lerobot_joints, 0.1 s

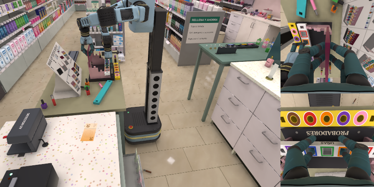R joints 70 4 -114 95 67 -69 9, 311 47 969, 0 -2 -100, 0 100 -2, 54, tips 19 -35 131, 19 35 131, -19 40 131, -19 -40 132. L joints 94 43 -108 106 -89 71 62, 455 143 1123, 0 -8 -100, 100 0 0, 1, tips 18 9 131, 19 -8 130, -19 -9 130, -19 8 130. Torso joints 928. Base. Camera 286 1383 1610, -15 -80 -58, -99 17 3
{"right_j1.pos": 70.3, "right_j2.pos": 4.3, "right_j3.pos": -113.5, "right_j4.pos": 94.8, "right_j5.pos": 66.7, "right_j6.pos": -69.1, "right_j7.pos": 9.4, "right_grip.pos": 48, "right_thumb_x.pos": 18.9, "right_thumb_y.pos": -35.1, "right_thumb_z.pos": 130.8, "right_index_x.pos": 18.6, "right_index_y.pos": 34.9, "right_index_z.pos": 130.8, "right_middle_x.pos": -18.6, "right_middle_y.pos": 39.9, "right_middle_z.pos": 131.3, "right_ring_x.pos": -18.6, "right_ring_y.pos": -40.1, "right_ring_z.pos": 131.7, "left_j1.pos": 94.3, "left_j2.pos": 43.2, "left_j3.pos": -107.8, "left_j4.pos": 105.8, "left_j5.pos": -89.2, "left_j6.pos": 70.9, "left_j7.pos": 61.9, "left_grip.pos": 1, "left_thumb_x.pos": 18.4, "left_thumb_y.pos": 8.9, "left_thumb_z.pos": 130.6, "left_index_x.pos": 18.6, "left_index_y.pos": -8.1, "left_index_z.pos": 130.4, "left_middle_x.pos": -18.6, "left_middle_y.pos": -8.7, "left_middle_z.pos": 130.3, "left_ring_x.pos": -18.6, "left_ring_y.pos": 8.4, "left_ring_z.pos": 130.2, "t1.pos": 927.8, "forward.pos": 0.0, "left.pos": 0.0, "turn_left.pos": 0.0}

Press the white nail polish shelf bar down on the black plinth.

{"right_j1.pos": 70.5, "right_j2.pos": 4.1, "right_j3.pos": -113.6, "right_j4.pos": 94.9, "right_j5.pos": 66.9, "right_j6.pos": -69.8, "right_j7.pos": 9.7, "right_grip.pos": 49, "right_thumb_x.pos": 18.9, "right_thumb_y.pos": -35.3, "right_thumb_z.pos": 130.9, "right_index_x.pos": 18.6, "right_index_y.pos": 35.3, "right_index_z.pos": 130.8, "right_middle_x.pos": -18.6, "right_middle_y.pos": -4.3, "right_middle_z.pos": 118.2, "right_ring_x.pos": -18.6, "right_ring_y.pos": 4.3, "right_ring_z.pos": 117.5, "left_j1.pos": 93.6, "left_j2.pos": 44.3, "left_j3.pos": -107.6, "left_j4.pos": 106.0, "left_j5.pos": -88.8, "left_j6.pos": 69.6, "left_j7.pos": 60.8, "left_grip.pos": 0, "left_thumb_x.pos": 18.3, "left_thumb_y.pos": -16.3, "left_thumb_z.pos": 117.2, "left_index_x.pos": 18.6, "left_index_y.pos": 33.5, "left_index_z.pos": 92.6, "left_middle_x.pos": -18.6, "left_middle_y.pos": 32.2, "left_middle_z.pos": 94.4, "left_ring_x.pos": -18.6, "left_ring_y.pos": -32.7, "left_ring_z.pos": 91.3, "t1.pos": 927.9, "forward.pos": 0.0, "left.pos": 0.0, "turn_left.pos": 0.0}
